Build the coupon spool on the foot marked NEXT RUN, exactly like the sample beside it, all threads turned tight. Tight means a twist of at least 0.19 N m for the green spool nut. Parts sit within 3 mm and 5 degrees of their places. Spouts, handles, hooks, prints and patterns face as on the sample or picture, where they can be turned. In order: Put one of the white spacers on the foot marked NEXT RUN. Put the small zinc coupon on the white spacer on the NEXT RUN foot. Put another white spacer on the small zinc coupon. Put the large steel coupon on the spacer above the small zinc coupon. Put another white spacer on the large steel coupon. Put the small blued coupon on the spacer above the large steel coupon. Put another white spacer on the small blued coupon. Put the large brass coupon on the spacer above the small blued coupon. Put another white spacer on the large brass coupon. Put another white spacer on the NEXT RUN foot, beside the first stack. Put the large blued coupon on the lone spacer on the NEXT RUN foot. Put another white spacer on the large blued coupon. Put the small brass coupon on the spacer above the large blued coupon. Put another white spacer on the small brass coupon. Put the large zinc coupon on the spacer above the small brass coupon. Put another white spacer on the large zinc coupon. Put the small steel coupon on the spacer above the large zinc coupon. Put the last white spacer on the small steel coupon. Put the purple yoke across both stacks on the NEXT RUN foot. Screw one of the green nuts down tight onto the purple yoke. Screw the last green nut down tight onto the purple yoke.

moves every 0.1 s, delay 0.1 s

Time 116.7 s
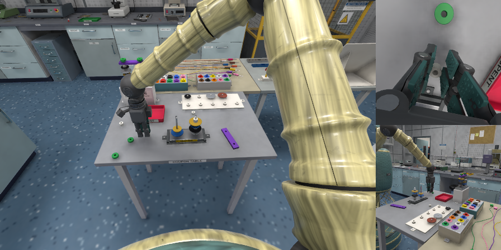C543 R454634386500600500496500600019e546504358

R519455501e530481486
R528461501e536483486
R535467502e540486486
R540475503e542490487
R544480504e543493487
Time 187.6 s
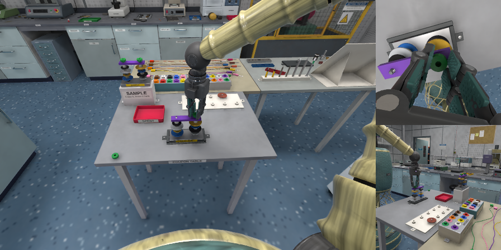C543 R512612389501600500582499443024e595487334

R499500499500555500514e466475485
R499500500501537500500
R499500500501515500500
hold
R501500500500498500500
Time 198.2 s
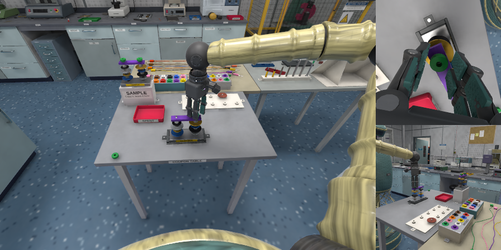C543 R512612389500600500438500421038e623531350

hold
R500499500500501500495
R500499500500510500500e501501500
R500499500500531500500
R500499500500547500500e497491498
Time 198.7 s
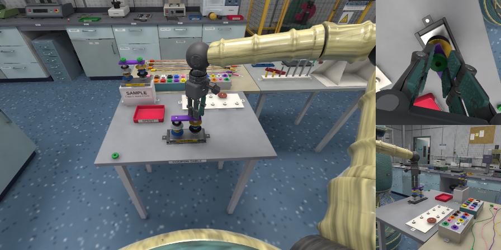C543 R512612389500600500429499429023e623532350

R500499500500552500500
R500499501500553500500e497489497
R500499501500554500500
R500499501500554501500e497489496
R500499501500553501500
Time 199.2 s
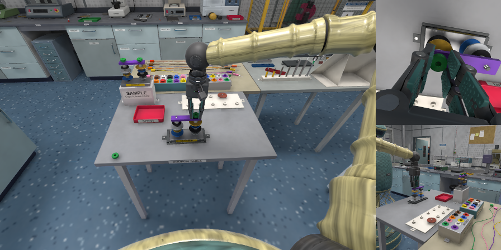C543 R511612389500600500402500519023e621526349

R500499501500553501500e496488496
R500499500500554501500
R500499500500553501500e496487495
R500499500500553500500
R501499500500553500500e494485495
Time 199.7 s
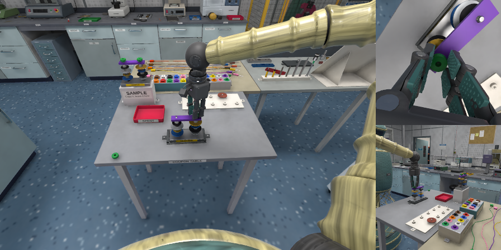C543 R511612389500600500461500592023e618519347

R500499500500553500500
R500499500500554500500e492483494
R500499500500554501500
R500499500500553501500e491482493
R500499500500553500500
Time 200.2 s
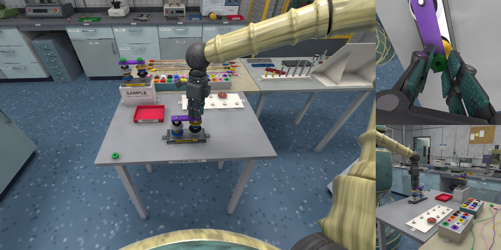C543 R511612389500600500556500583023e614510344

R500499500500555500500e487479492
R500499500500556500500
R500499500500555501500e483477491
R500499500500556501500
R500499500500556501500e479476489
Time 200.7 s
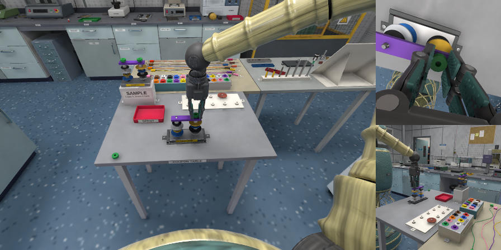C543 R512612389500600500600500495023e605498340

R500500500500556501500
R499500500500555501500e475475487
R499500500500556501500
R499500500500555501514e468474485
R499500500500541500500
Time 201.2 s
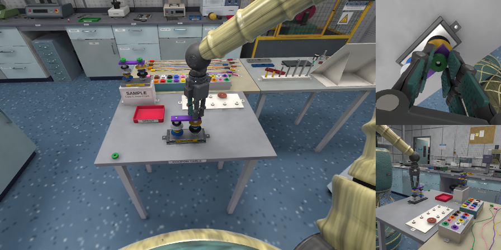C543 R512612389500600499546500411023e591484333

R499499500500520500500
R500499500
Re503501500
R500500499501485500500
R499500499501463499500e525518511
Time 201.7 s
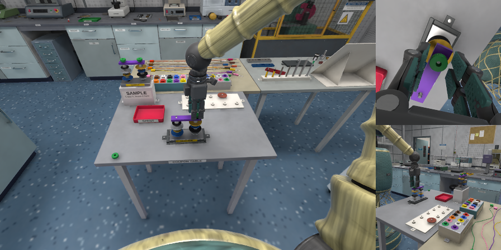C543 R512612389500600500522500403037e585479330

R500500500500449499500
R501500501500444500500e533529515
R500500500500444500500e531529514
R500500499500445499500
R500500500500444499500e523527512
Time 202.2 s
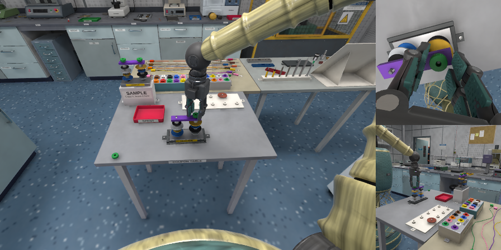C543 R512612389500600500593500462037e600492337

R500500500500445500500
R500500500500445500500e520525510
R499499500500444500500
R499500500500445499500e514523509
R500501500500446499500
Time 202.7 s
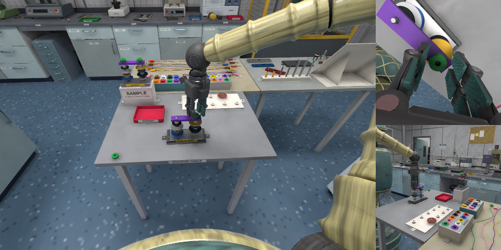C543 R512612389500600500579500561037e610505342

R500500499500447500500e512520506
R499500499500447500500
R499500500501447500500e510518506
R500500500501447500500
R500500500500447500500e508517505
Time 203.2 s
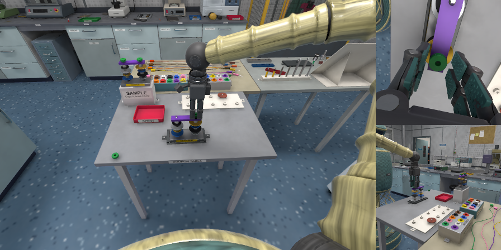C543 R512612389500600500492500600037e617515345

R500500499500448499500
R499500500500447499500e506516505
R499499500500447500500
R500500500500446500500e506515504
R500500500501447500500
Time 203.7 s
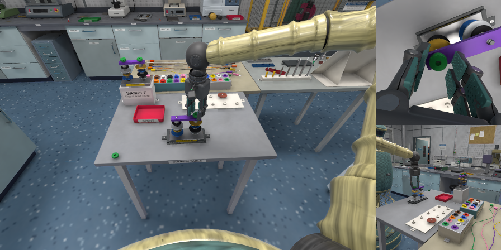C543 R512612389500600500412500548037e620523348

R500500499500447500500e505514504
R499499499500447499500
R500501500500447499500e503512504
R500500500500448500500
R500500500500449500500
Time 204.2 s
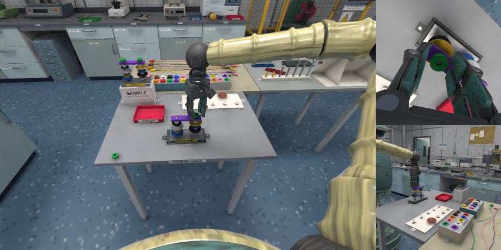C543 R512612389500600500412500453037e622530350

R499500500501465500500e502507502
R499500499500486500500
R500500499500497500500
hold
R499499500500500500483
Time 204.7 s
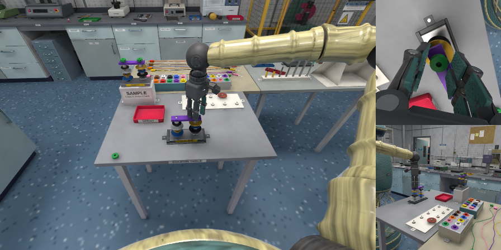C543 R512612389500600500438500421037e623533350

hold
hold
hold
R500500500500502500500
R500500500500518500496
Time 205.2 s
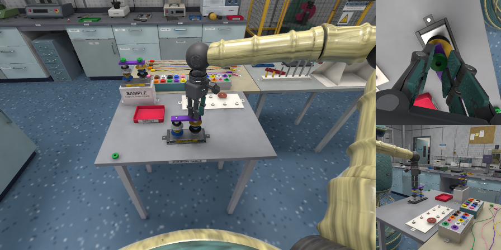C543 R511612389500600500438500421023e623533350

R500500500500539500500e498493498
R500500500500551500500
R500500500500553500500e497490497
R500500500500553500500
R500500500500553501500e497490497
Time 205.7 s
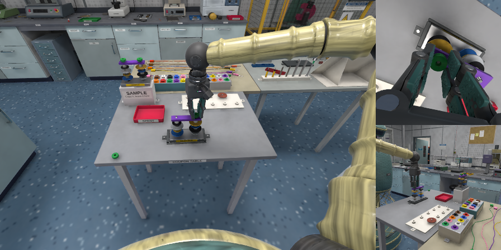C543 R512612389500600500401500487023e622529349

R500500500500553501500
R500500500500553501500e497488496
R500500500500553501500
R500500500500554501500e495488496
R500500500500554501500
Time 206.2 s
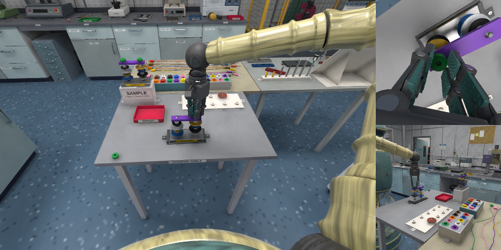C543 R511612389500600500435500576023e619522348

R500500500500553501500e495487495
R500500500500552500500
R500500500500554500500e493485495
R500500500500550500500
R500500500500537500500
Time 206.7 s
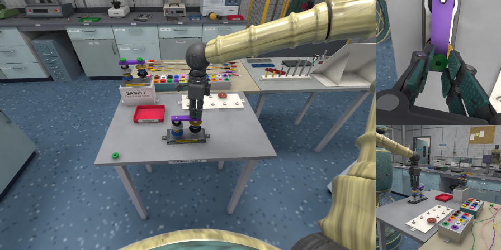C543 R512612389500600500527500596023e616514345

R500500500500525500500e496492497
R500500500500488500500
hold
hold
hold
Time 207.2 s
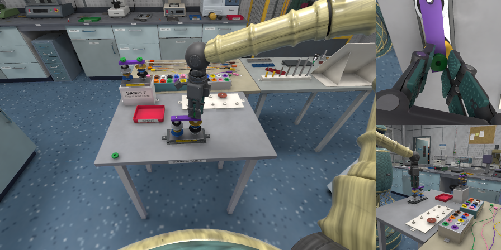C543 R511612389500600500537500593023e614511344

hold
R500500500500520500490e497495499
R499500500500537500500
R499500500500529500500
hold
hold
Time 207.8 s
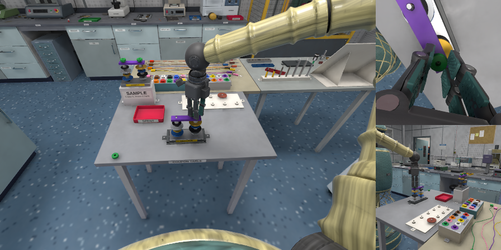C543 R511612389500600500566500575022e612508343

hold
hold
hold
R500500500500506500500
R500500500500510500500
hold
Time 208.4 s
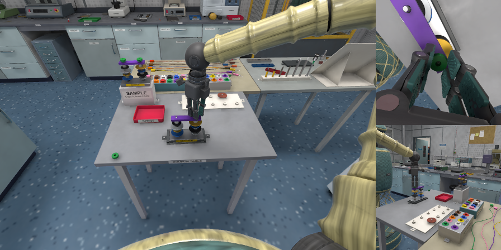C543 R511612389500600500570500571022e612508343

R499500500500503500500
hold
hold
R500500500500501500518
hold
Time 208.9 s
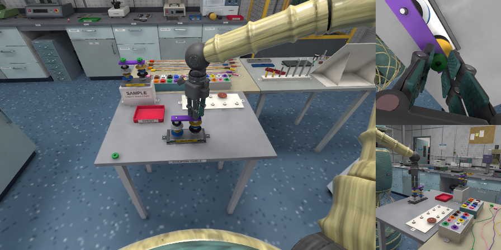C543 R511612389500600500573500569022e611507343

hold
hold
R498493499e502501499
R495481498e502497496
R484477494500498500500
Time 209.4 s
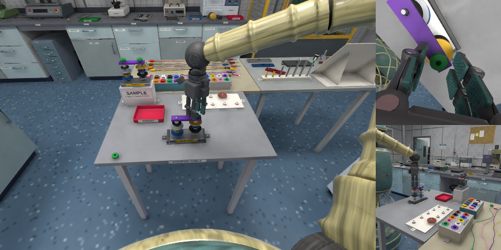C543 R511610389500600500573500568041e612507343

R466482487500495500500
R452494483500490500500e463490513
R447505482500485500500e458497518
R448512482500483500500e456501520
R449514482500482500500e456503520
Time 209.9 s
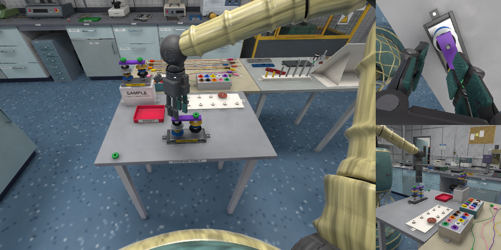C543 R490606382501600500560499580041e598502346

R448515482500482501500e455504519
R449515482500482501500e455506517
R449515482500482501500e453509516
R449515482500482501500e453510514
R448515481500482501500e451512513
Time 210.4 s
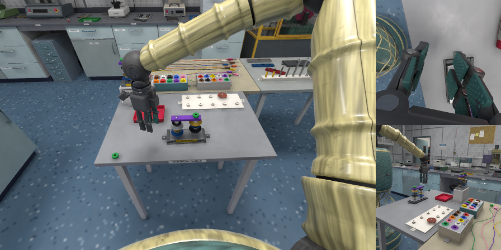C543 R463614373500600500531500595041e573504356

R449515482500482500500e452512511
R450517482500482500500e451515510
R451520483500482501500e452518509
R455525485500482501500e456521509
R463531487500482501500e461524509
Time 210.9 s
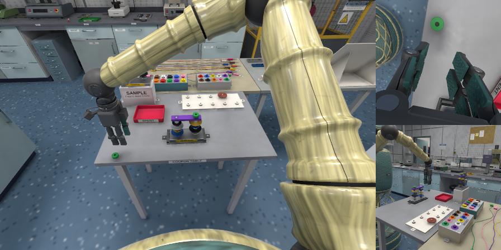C543 R436623364501600500497500600041e546511362

R475531491500485501500e472523508
R487524496500490501500e484517506
R496515499500495501500e494510504
Re499504502
hold
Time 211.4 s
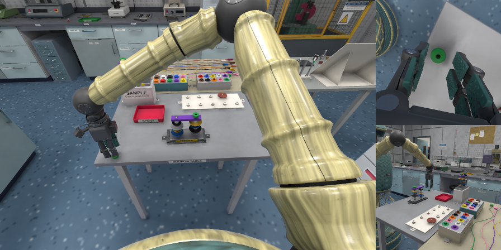C543 R426635360500600500478500598041e532521366

hold
R500509500
R500517500501500500500
R500518500
R500513500e497508503
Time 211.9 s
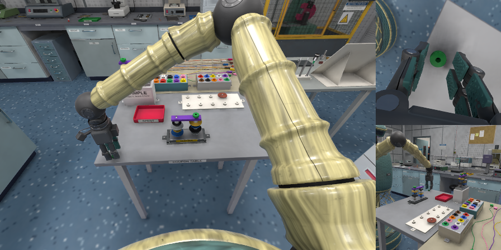C543 R426640360500600500478500598041e531523366

R500508500
R500504500
R500501500
hold
R500500500500500500477
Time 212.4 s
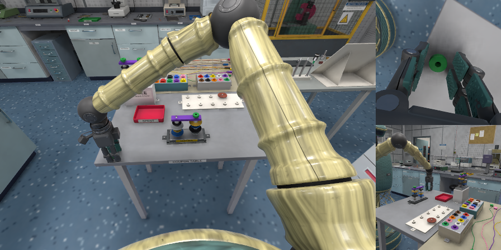C543 R426643361500600501478499598041e530525367

hold
hold
hold
R500493500
R500482500500500500492
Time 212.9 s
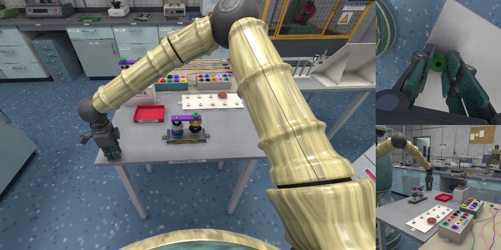C543 R426643360500600500478500598023e530525367

R500467499500498500500e510486495
R500455499500494500500e514483494
R503448501500489499500e518482494
R507447502500484499500e522483495
R514451506500482500500e529487497
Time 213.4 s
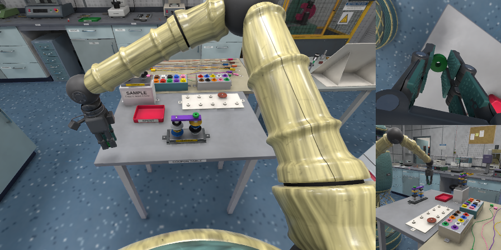C543 R427622361500600501467499594022e536517365

R525456511499481500500e537490498
R536467515499481499500e544496500
R543476519500480499500e549501501
R546484521500480500500e551506501
R548490521500481500500e551509500
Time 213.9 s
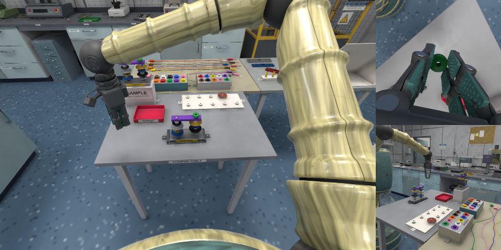C543 R444603368499600500435499576022e558513363

R549493521500481499500e550511499
R549493521500481499500e550512497
R549493521500481499500e549512495
R549494521501481499500e547512493
R548495521501481499500e545513492
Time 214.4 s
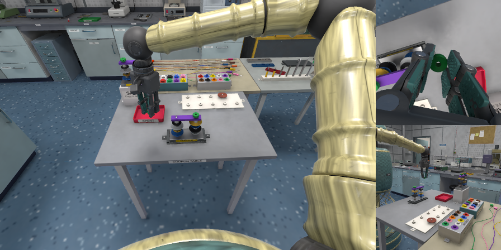C543 R471598379499600500412499548022e585519362

R545496520500481499500e541514491
R536498516500484499500e532512492
R524501511500489499500e521509495
R512502505500494499500
R504501502
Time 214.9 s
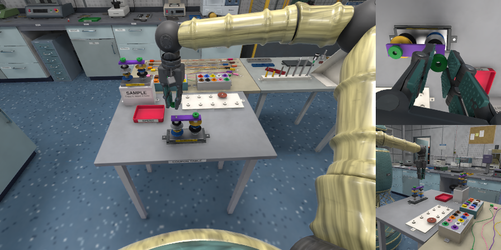C543 R490597387499600500402499522022e605525358

hold
hold
hold
R500515500
R501529501
R501529502e501514506
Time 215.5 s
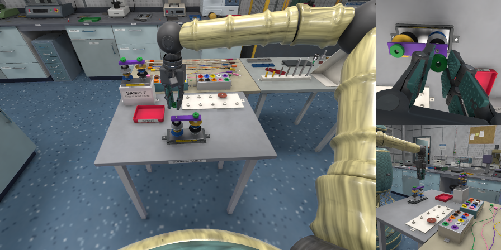C543 R490600388500600500402500521022e606526358

R501519501
R500508500
hold
R500500500
hold
